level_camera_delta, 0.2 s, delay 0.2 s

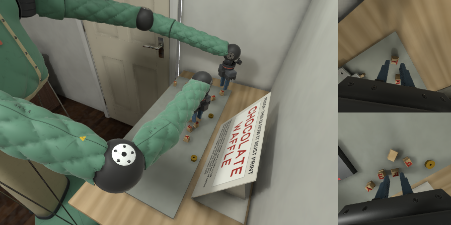R 138 639 662, 0 100 -1, 76 0 65, 28. L 328 637 934, 0 100 0, 32 0 -95, 28. Base. Camera 709, 0 67 74, 100 -1 0

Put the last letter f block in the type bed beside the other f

R499531500501495500500 B500500500
